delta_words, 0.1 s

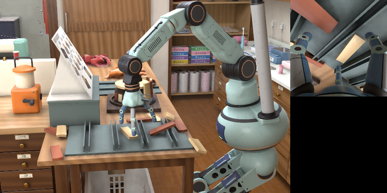R -36 584 1479, 9 99 4, -91 10 -40, 142, tips 0 -80 146, 69 40 147, -69 40 147. Base. Camera 633, 0 30 95, 100 0 0

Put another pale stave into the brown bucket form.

R down 6t500500500i500500500m501500500 B500500500
